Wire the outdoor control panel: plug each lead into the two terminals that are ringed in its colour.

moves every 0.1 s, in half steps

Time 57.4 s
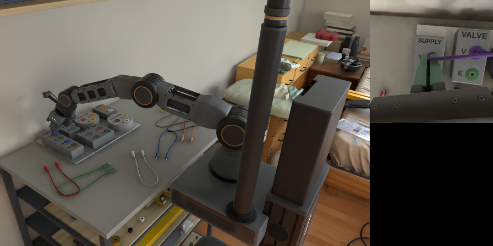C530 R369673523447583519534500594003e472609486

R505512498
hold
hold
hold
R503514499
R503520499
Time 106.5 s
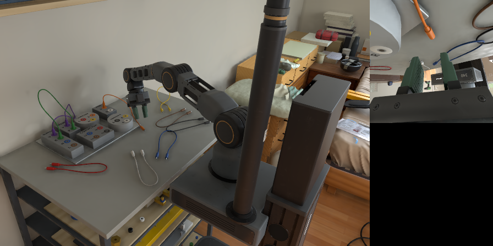C530 R455677557525584452588502548031e495609519

R497504501510478502500
R498504499504490502500
hold
hold
hold
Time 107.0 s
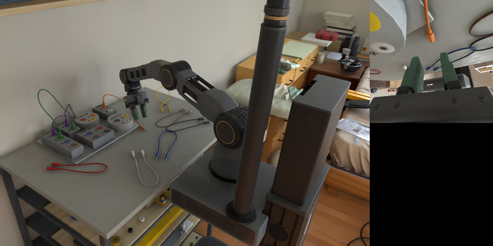C530 R455677557528587459582500557031e494607517

R502518501501502498492
R504532502
R502526501
hold
R500500500
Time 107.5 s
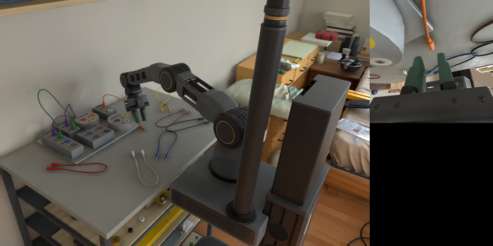C530 R455682557529586459583499556023e494610518

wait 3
R500502500
R500506500
R502510501
R502512501
R502512501
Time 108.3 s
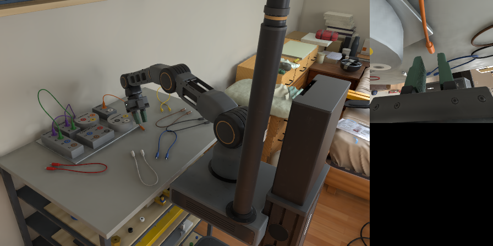C530 R456684557529586459583499556023e494611518

R500512500
R500512500
R501512498
R503512499
R502512501
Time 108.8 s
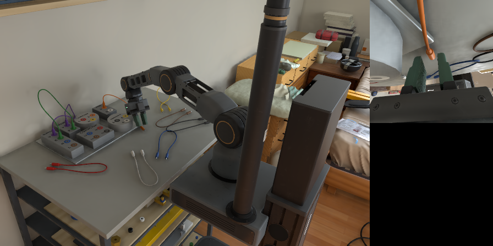C530 R456687557529586459583499556023e494612518

R502512501
R500510500
R500510500
R500510500
R502508501
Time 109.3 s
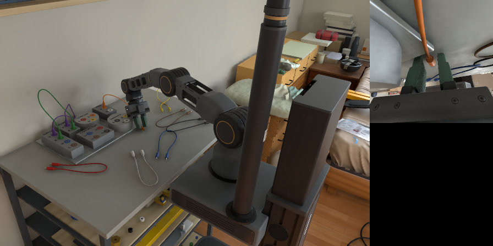C530 R456690557529586459583499556023e493614519

hold
hold
R500502500500500500477
hold
hold
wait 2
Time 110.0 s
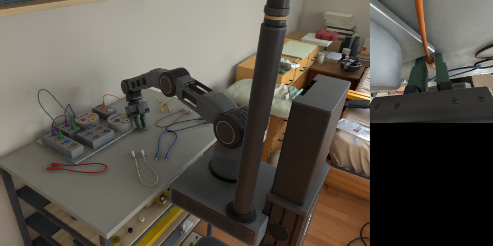C530 R456690557528587459583500556012e493615519

hold
hold
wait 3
R502488501
R499470502502500501500
R483440504508500508500
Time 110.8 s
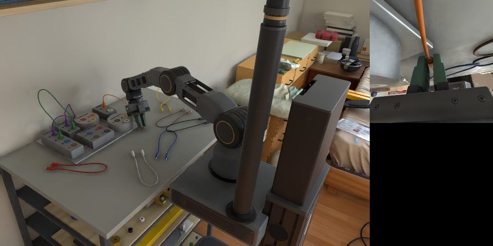C530 R456687557528587459583500556010e494612519

R463418506516498513500
R432410513528494522500
R405412519540492529500
R383422525548492537500
R375432526550492540500
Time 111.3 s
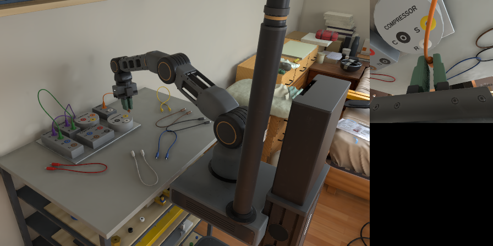C530 R436666561509599486580501560010e492598511

R369444528552490541500
R364452530552490541500
R362478530550490540500
R370512526546492536500
R405552519535494530500
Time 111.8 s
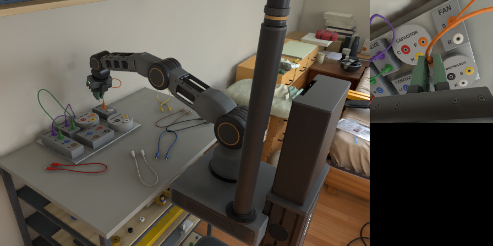C530 R402658568474592528574500567010e484603504

R447578513526496521500
R480570507514496512500
R495550502507498505500
R501526503
R502510501
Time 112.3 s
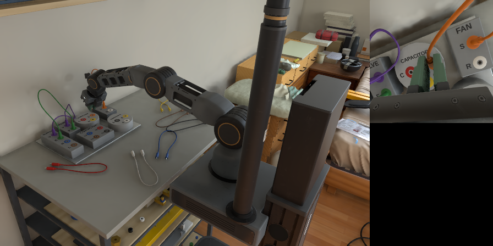C530 R395672569463585539572500569010e481609504

hold
hold
R503514499
R503526499
R502526501
R502516501
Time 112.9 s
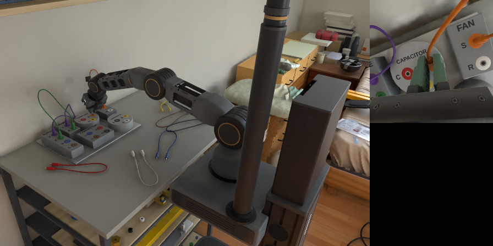C530 R395676569464585539572500569010e481611504

R502510501
R503510499
R504506495
R508506492
R511506489
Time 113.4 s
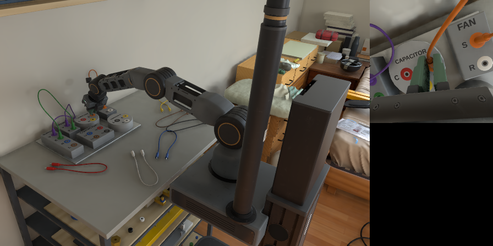C530 R396676569463584539572500569010e481609504

R511506489
R510506491
R510506491
hold
hold
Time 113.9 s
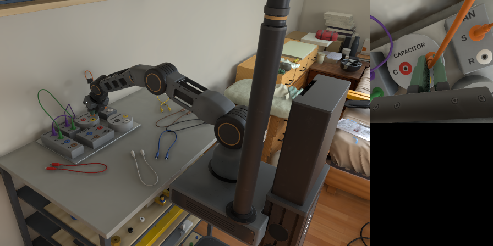C530 R397676567463584539572500569010e482605503

R503504497
hold
hold
hold
hold
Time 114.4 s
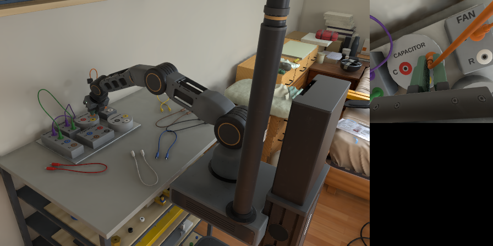C530 R397676567463584539572500569010e482605503

hold
hold
R505510498
R505516498
R506520496
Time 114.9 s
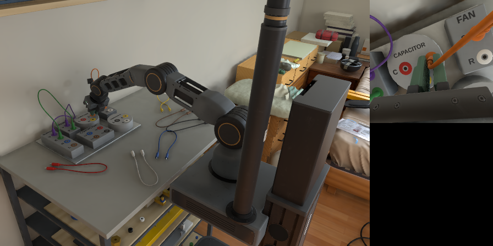C530 R398677567462584539572500569010e482605503

R506526496
R506528496
R506530496
R506532496
R506534496
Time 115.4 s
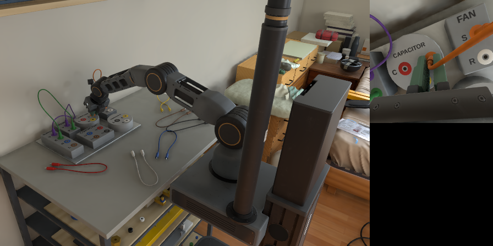C530 R398677567461583540572500569011e482605503

R508534497
hold
hold
hold
hold
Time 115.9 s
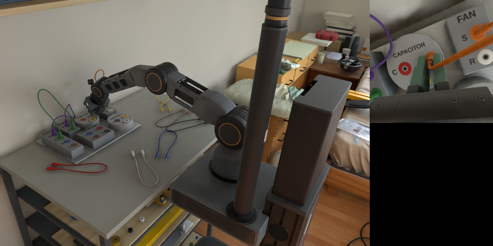C530 R398677567461583540572500569010e482605503

R505518498497500497500
R503504499501500498510
R501500498501500498505
hold
hold
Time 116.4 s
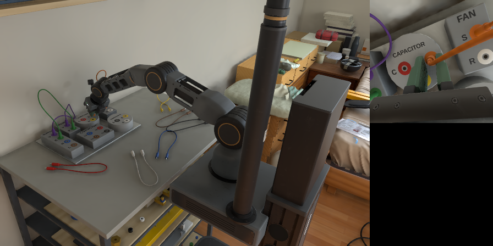C530 R398677567461583541572499569020e482604502

R499496502
R501490503493502495500
R502482501489502489500
R500480500486500488500
R501480498488498488500
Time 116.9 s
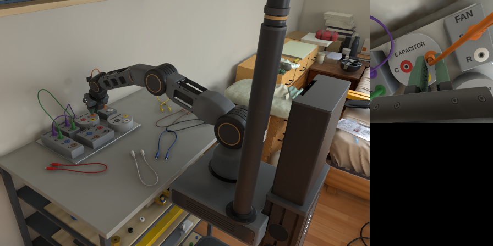C530 R398674567467587535573500569015e482607503

R502486501492500492500
R500494500497500497500
R500500500
R500502500
hold
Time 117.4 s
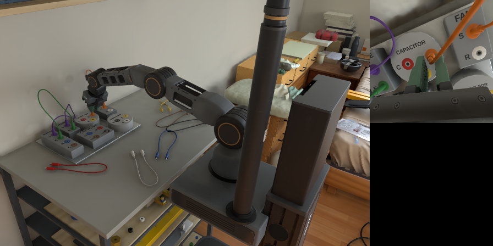C530 R398672567470590532572500569015e481609504

hold
hold
hold
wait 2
R500500500500500500485
hold
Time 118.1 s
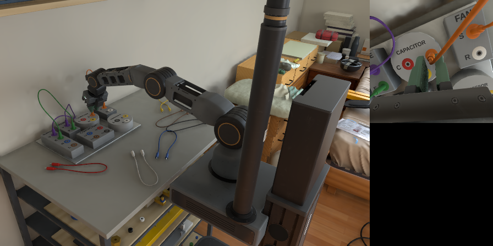C530 R398672567470590532572500569015e481609504

hold
hold
hold
hold
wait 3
R500502500
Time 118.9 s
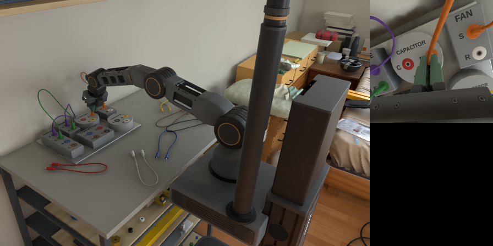C530 R398672567470590532572500569003e481609504

R503508499
R503514499
R503518499
R503524499
R503528499
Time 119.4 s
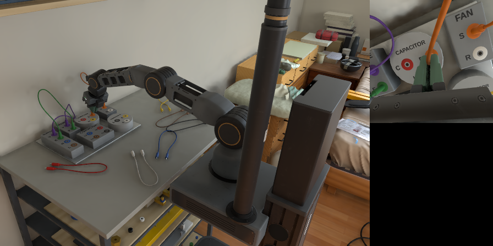C530 R398673567469589533572500569003e481609504

R503530499
R505534498
R505540498
R506544496
hold
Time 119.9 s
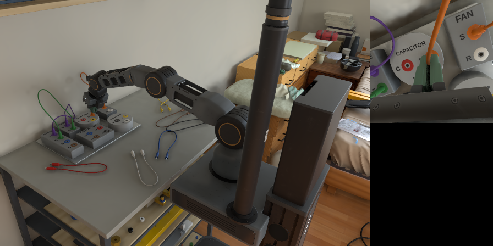C530 R398674567467588534572500569003e481608504

hold
R508544497
R505534498496500494500
R503514499499500497500
R502500501501500498500
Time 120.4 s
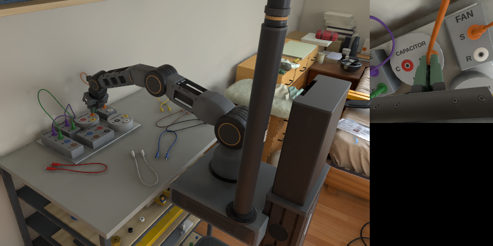C530 R398674567467588535572500569003e482607503

R502494501
R500492500500500500500
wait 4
R500494500
R500492500
hold
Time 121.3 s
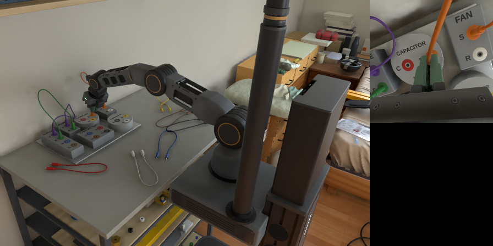C530 R398673567467588535572500569003e482606503

hold
hold
R502494501502500501517
hold
hold
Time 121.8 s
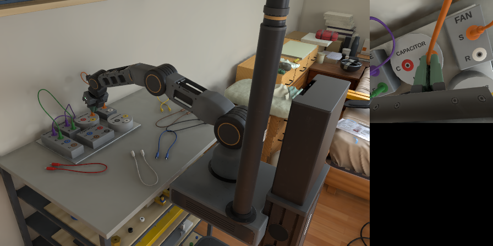C530 R398673567467588535572499569003e482606503

hold
hold
hold
R501498498
R504484495
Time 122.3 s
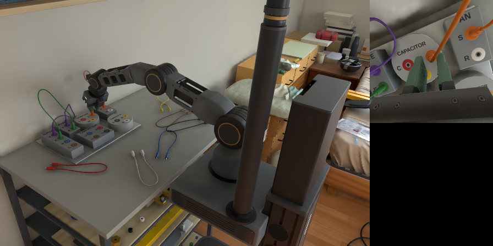C530 R398671567467587535572499569020e482605503

R506462490
R510436480
R510420461495508502511
R503416434485520505500
R495430412475534509500
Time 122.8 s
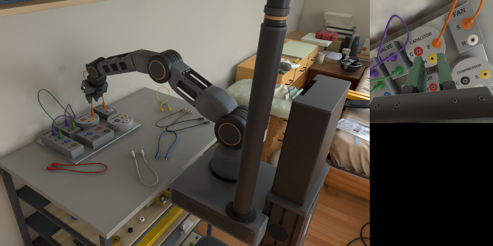C530 R400655559467588534576504564026e486590498

R488452402469548513500
R483476404464556513500
R479490409462558514500
R481498416459558516500
R480502423461558516500
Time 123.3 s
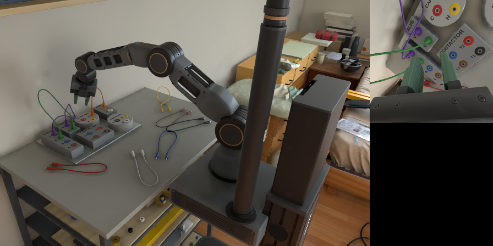C530 R396648534469593520595528516031e486582489

R481506425462556514500
R480508427462556514500
R480508429462556514500
R479512431462556514500
R478516428461558516500
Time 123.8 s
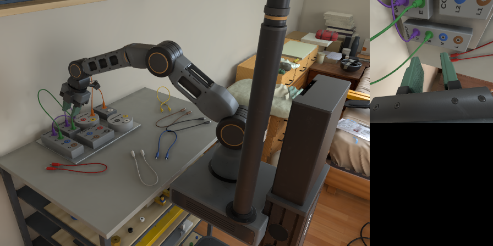C530 R391650515463593504583535457031e485580483

R477518430463558517500
R477522430462558514500
R478530433462556514500
R478540433463556515500
R477554434463556515500
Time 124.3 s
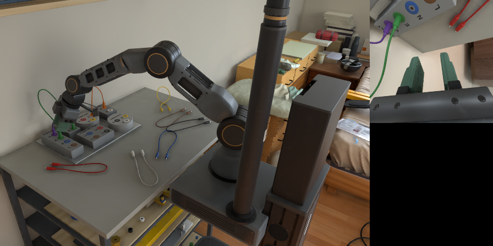C530 R385658497451587496543521412031e484579478

R480570444463554515500
R484582465469546513500
R490576483479532509500
R493554495490516504500
R498532499
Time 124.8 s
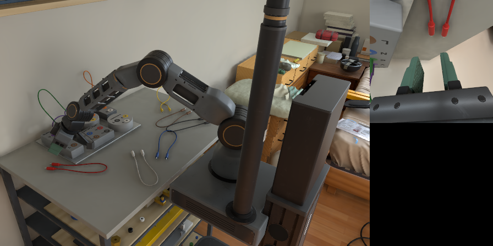C530 R381676488441581496508501400031e478586475

hold
hold
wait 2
R500500500
R500502500
R500504500
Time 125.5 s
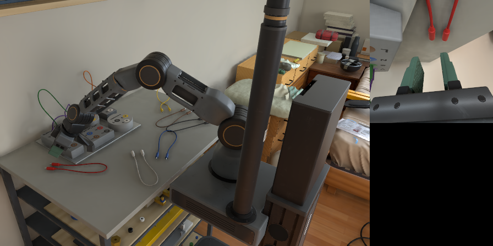C530 R381678488441581495508500400031e478587475

hold
hold
hold
R498518499500500500492
R497538497
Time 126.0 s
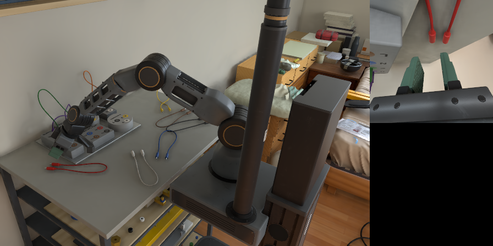C530 R381680488441581496508501400031e477588475

R495548496
R495542496
R497532497
R497526497
R498516499
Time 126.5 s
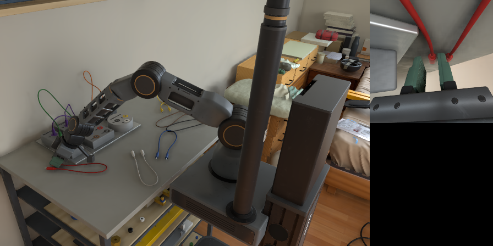C530 R380690487441581495508500400023e474595476

hold
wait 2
R499500497
R500500496500500500477
R500500496
hold
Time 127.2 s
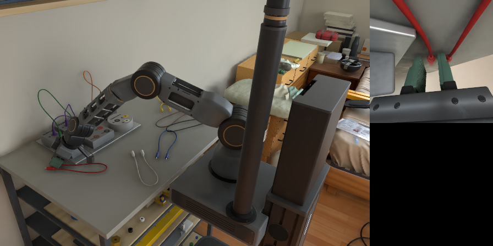C530 R380690486441581495508500400020e474595475

hold
hold
hold
hold
hold
R503486499
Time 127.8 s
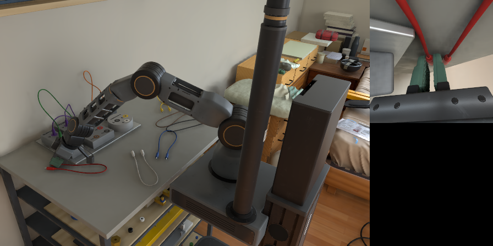C530 R380690486441581495508500400011e474595475

R507468499
R523440492502498501500
R540420486504494500500
R560404481512480496500
R575396477522468494500
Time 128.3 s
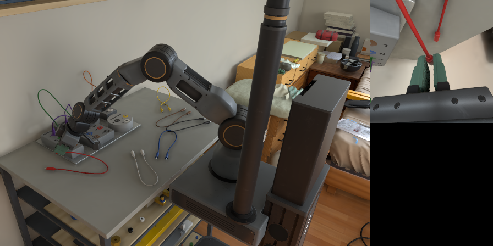C530 R390671483442581495518507402011e482580473

R582392473531456493500
R585396472535450493500
R587398473538444492500
R586400475540440493500
R584404474542438492500
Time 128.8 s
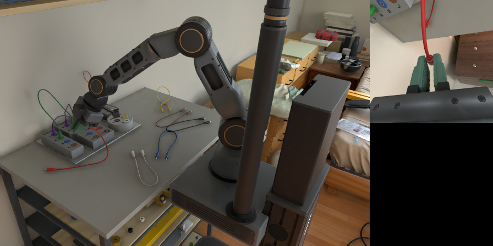C530 R412643476448585497561534428011e507558467

R582408475542438492500
R579408476545436490500
R578410478545436490500
R576412479545436490500
R576414479542438492500
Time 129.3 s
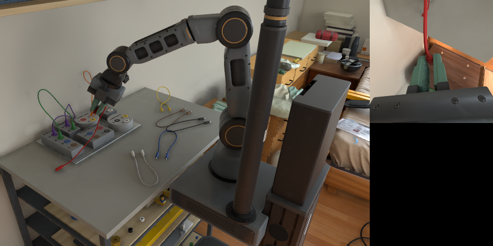C530 R432620471454589504588546489011e533548461

R574414479542438492500
R576414479542438492500
R576420484540442493500
R573432491535448493500
R569454500531456493500
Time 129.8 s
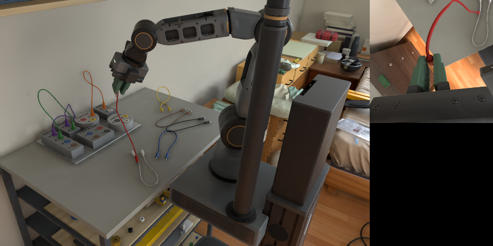C530 R452600467454588512580535548011e557549460

R559478509526464494500
R542508519524468495500
R523536529521470496500
R504560536521468496500
R494574545525464497500
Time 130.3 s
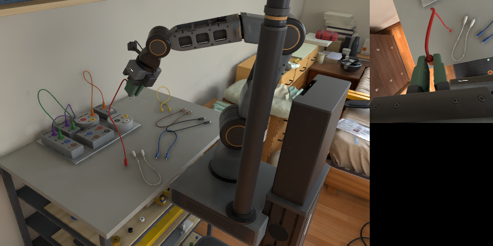C530 R459608474453587516562519576011e566551458

R482588555528462496500
R471598566528460494500
R455596577524466495500
R445586586518476499500
R434570592
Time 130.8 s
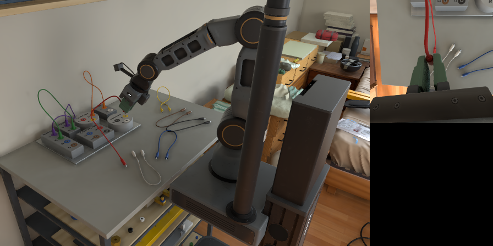C530 R448631493451585519537501593011e547548459

R425560597
R416544599502500501500
R410534601
R409524601
R407516600
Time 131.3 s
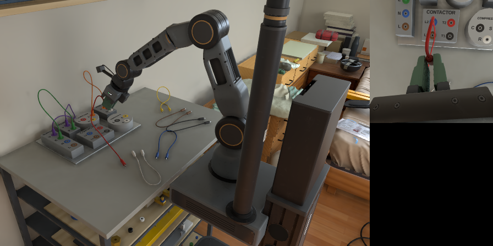C530 R426642518451585520537500593011e517554474

R405512599
R406512597
R409516594
R416520589
R423528581
